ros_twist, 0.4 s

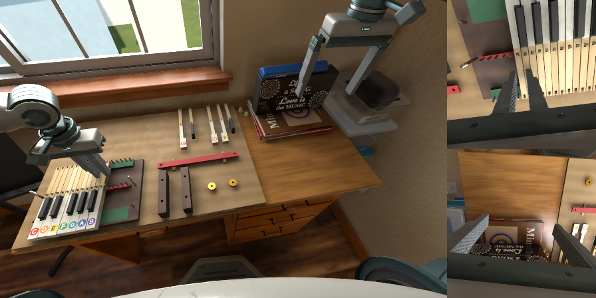R 527 -309 281, 0 0 -100, 0 100 0, 128. L 453 347 71, 0 0 -100, -10 99 0, 19. Base. Camera 129 -6 576, 61 -5 -79, -8 -100 0

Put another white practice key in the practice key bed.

right_twist: {linear: {x: 0.000, y: 0.000, z: 0.000}, angular: {x: 0.00, y: 0.00, z: 0.00}}
right_gripper: {position: 0.128}
left_twist: {linear: {x: 0.028, y: -0.022, z: 0.049}, angular: {x: 0.00, y: 0.00, z: 0.00}}
left_gripper: {position: 0.019}
cmd_vel: {linear: {x: 0.000, y: 0.000}, angular: {z: 0.000}}
